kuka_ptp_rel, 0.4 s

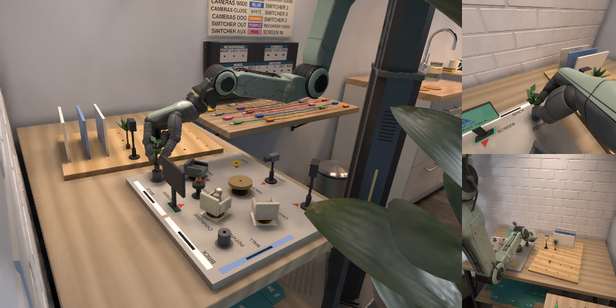R joints -52 7 93 -6 -51 57, 440 504 74, -9 57 -82, 99 16 1, 0, tips 20 46 148, 22 65 149, 8 54 75, -14 51 68. Torso joints 763. Base. Camera 60 1111 397, 27 -88 -40, -95 -32 5

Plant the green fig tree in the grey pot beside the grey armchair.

PTP_REL {A1 2.07, A2 -0.75, A3 -0.11, A4 5.90, A5 2.41, A6 -1.51}
